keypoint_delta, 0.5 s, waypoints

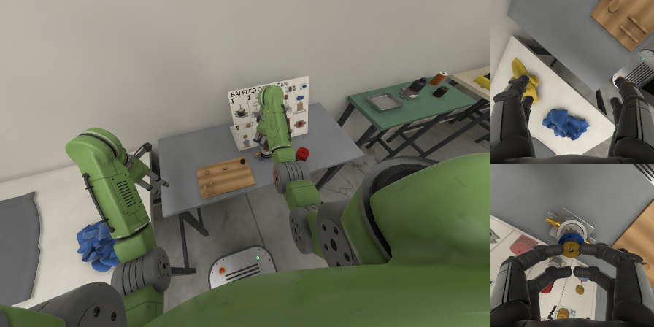R 96 647 540, 0 100 0, -63 0 -78, 18, tips 18 -18 131, 18 16 131, -18 9 128, -18 -8 128. L -359 544 288, -10 97 24, 81 22 -54, 126, tips 18 74 147, 18 -74 147, -18 -74 147, -18 74 147. Base. Head -17 57. Camera 740, 0 84 54, 100 0 0

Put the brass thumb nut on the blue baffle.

R519501505499500465502500539t500504499i499496499m500503502r500497501 L500500500 B500500500
